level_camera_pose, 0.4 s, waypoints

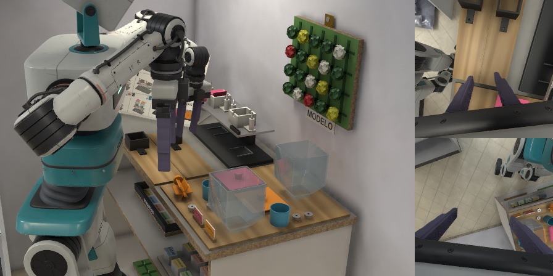R -75 528 1127, 0 100 0, 2 0 100, 128. L -55 758 1776, -13 99 4, 73 6 68, 50. Base. Camera 908, 1 40 92, 100 -2 0
R481632532500600500502500600128 L486689694487599504573506568050 B500500500

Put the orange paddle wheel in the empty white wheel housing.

L481701664499600500596501528050
